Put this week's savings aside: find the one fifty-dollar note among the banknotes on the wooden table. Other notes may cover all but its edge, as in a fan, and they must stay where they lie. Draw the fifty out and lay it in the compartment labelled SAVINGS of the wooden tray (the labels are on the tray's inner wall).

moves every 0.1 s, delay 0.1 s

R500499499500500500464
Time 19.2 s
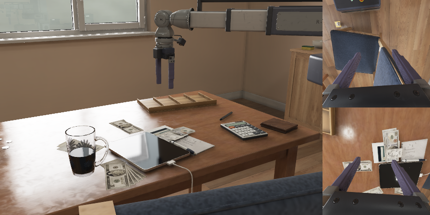C517 R503577565500600500551500414080e527514556 L592577378500600500551500414080e614514391

R499499492501500501500 L500499500
R497499480503500502500
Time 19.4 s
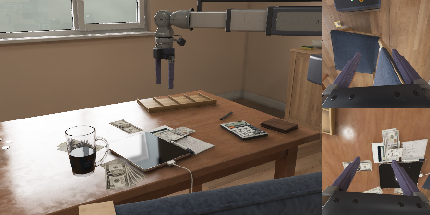C517 R503577565500600500551500414080e527514556 L592577378500600500551500414080e614514391

R495498466505501502500 L501499499
R492498455506501503500
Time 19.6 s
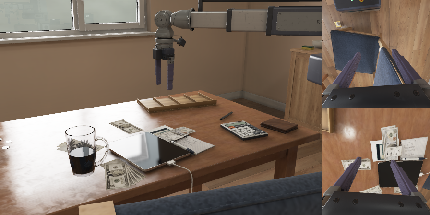C517 R502577560499600503551503414070e527514552 L592577378500600500551500414080e614514391

R491498450507501504500
R491497448507501504500
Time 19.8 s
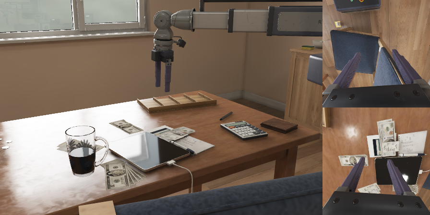C517 R501577551496600507550508414052e527514543 L592577378500600500551500414080e614514391

R491497448507501504500
R491496448507500504500
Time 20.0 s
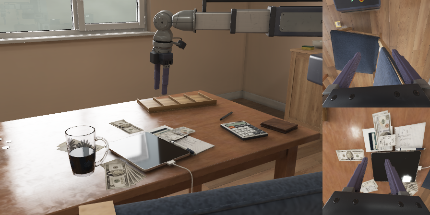C517 R499576540494599512549514414044e528514531 L592577378500600500551500414080e614514391

R491496448507500504500
R491495448506501504500
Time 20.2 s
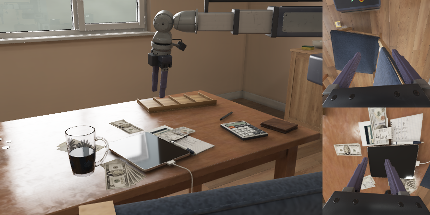C517 R497575527490598519548521415044e528514514 L592577378500600500551500414080e614514391

R491495448506501504500
R491494449507501504500
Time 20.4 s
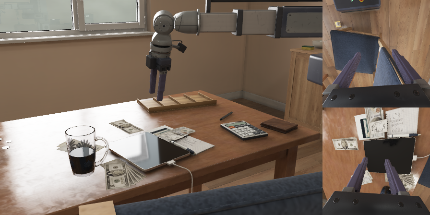C517 R495575516488596524547527416044e528514503 L592577378500600500551500414080e614514391

R492494449507501504500
R492494448507501504500
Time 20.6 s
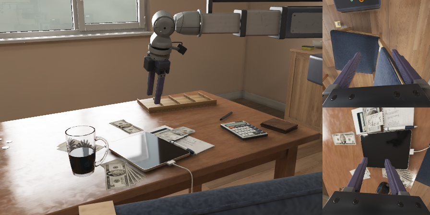C517 R493574508486595528546531417044e527514497 L592577378500600500551500414080e614514391

R492493447507500504500
R492493448507500504500
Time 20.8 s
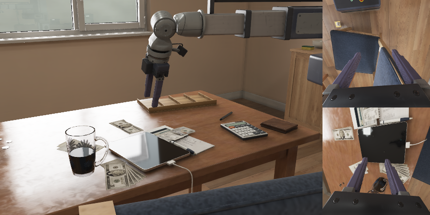C517 R492573497483593532544536418044e527514486 L592577378500600500551500414080e614514391

R492493448506501504500
R492492449506501504500
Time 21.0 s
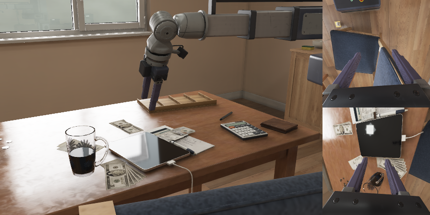C517 R490571487481591537543542420044e527514474 L592577378500600500551500414080e614514391

R492492448507501503500
R493491450507501503500
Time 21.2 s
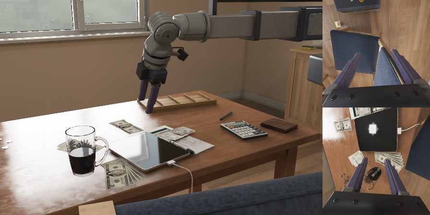C517 R488569473478588542541548422044e525514457 L592577378500600500551500414080e614514391

R494492456506501503500
R496493466504500503500
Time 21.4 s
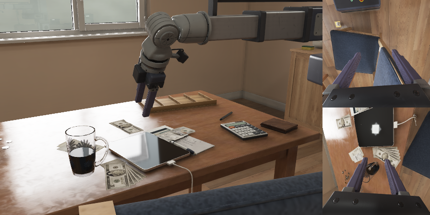C517 R487568466477586546539551424044e524514451 L592577378500600500551500414080e614514391

R497495479502500502500 L500499500
R499498491501500501500
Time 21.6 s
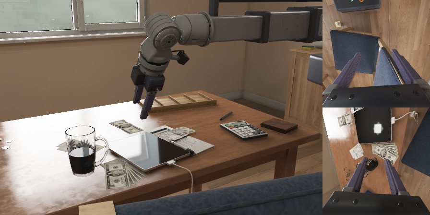C517 R486567459475584548538554425044e524514443 L592577378500600500551500414080e614514391

R500499498
hold
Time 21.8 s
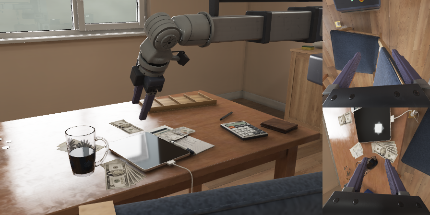C517 R486567458475584549538555425044e524514440 L592577378500600500551500414080e614514391

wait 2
R500502500e500503500 L500502500e500503500
R500507500e500508500 L500507500e500508500
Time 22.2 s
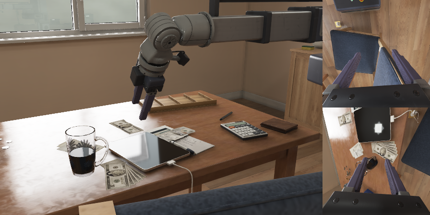C517 R486567458475584549538555425044e524514440 L592577378500600500551500414080e614514390

R500513500e500514500 L501513500e500514500
R501519501e500519501 L501519500e501519500
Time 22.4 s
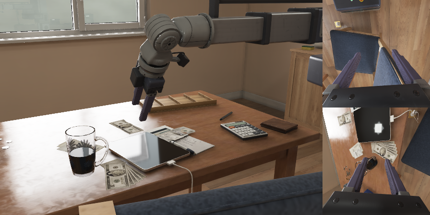C517 R486568458475584549538555425044e524515440 L592578378500600500551500414080e614515390

R501524501e500523501 L500524501e500523500
R500528500e499524503 L500528501e500524500
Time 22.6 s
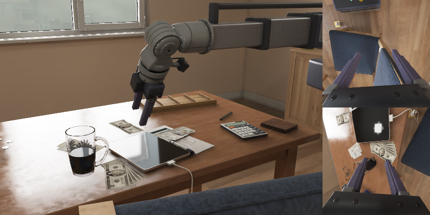C517 R486572458475584549538555425044e524519440 L592582378500600500551500414080e614519390

R500529500e498524502 L500529500e500524500
R500528500e499523502 L501529500e500523500
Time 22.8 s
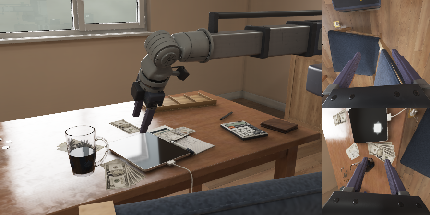C517 R486577458475584548538554425044e524524440 L592587378500600500551500414080e614524391

R501527500e499523501 L500529500e500523500
R501527500e500523500 L500529500e500523500
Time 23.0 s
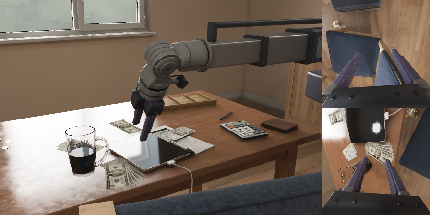C517 R486583458476585547538553425044e523529441 L592592378500600500551500414080e614529391

R501526500e500524500 L500529500e500524500
R500527500e499523500 L501530500e500523500
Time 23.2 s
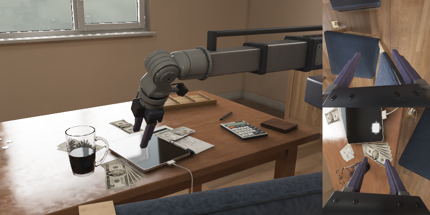C517 R486589458476585547539553424044e524537441 L592598378500600500551500414080e614537391

R500527500e499523500 L501529500e500523500
R500527500e499524500 L500529500e500524500
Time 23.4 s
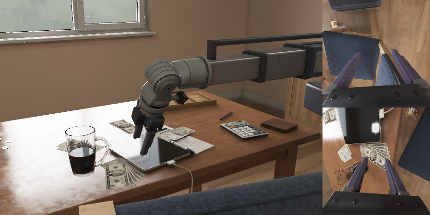C517 R486593458476585547538553425044e524539441 L592602378500600500551500414080e614539391

R500527500e499523500 L500530500e500523500
R500526500e500523500 L500529500e500523500
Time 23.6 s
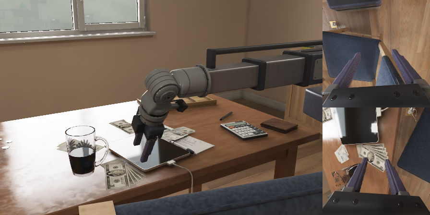C517 R486598458476585547539553424044e523544441 L592607378500600500551500414080e614544390

R501526500e500523500 L501529500e500523500
R501526500e500523500 L501529500e500523500
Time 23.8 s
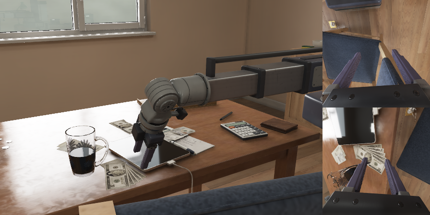C517 R486603458476585547539553424044e523549441 L592612378500600500551500414080e614549390

R501526500e500523500 L500529501e500523500
R500526500e499523500 L500528501e500523500
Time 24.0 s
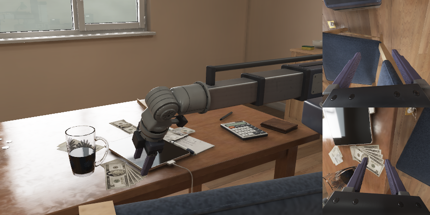C517 R486608458476585547538553425044e524554441 L592617378500600500551500414080e614554390

R500525500e500523500 L500527500e500523500
R500521500e500523498 L500524500e500523500
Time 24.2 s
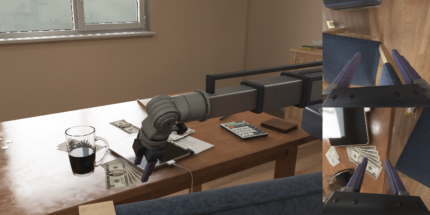C517 R486613458476585547538553425044e524559441 L592622378500600500551500414080e614559391

R501516500e501519497 L500518500e500519500
R500509500e500511499 L500510500e500511500
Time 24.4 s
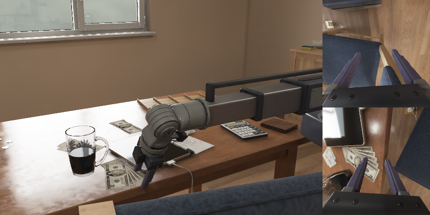C517 R486617458475584548538554425044e524564440 L592627378500600500551500414080e614564391

hold
L501499500
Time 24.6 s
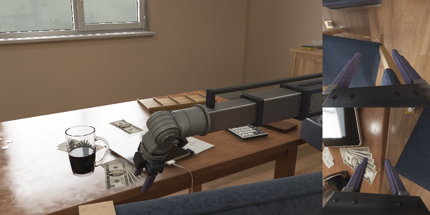C517 R486620458475584549538555425044e524567440 L592630378500600500551500414080e614567391

hold
hold
R501502500498500499500
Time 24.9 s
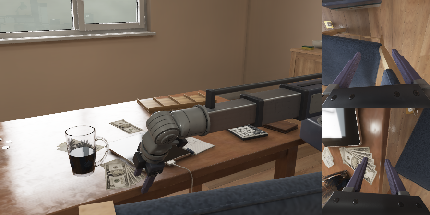C517 R486620458475584549538555425044e524567440 L592630378500600500551500414080e614567391

R501505499496500498500
R501506498495501497500
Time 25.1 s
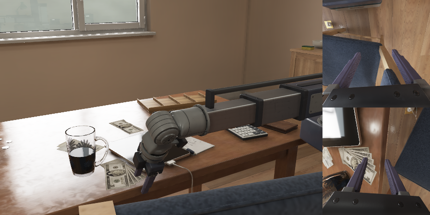C517 R486621458476585546539552424044e523567441 L592630378500600500551500414080e614567391

R500505498496501498500
R500503499497500499500
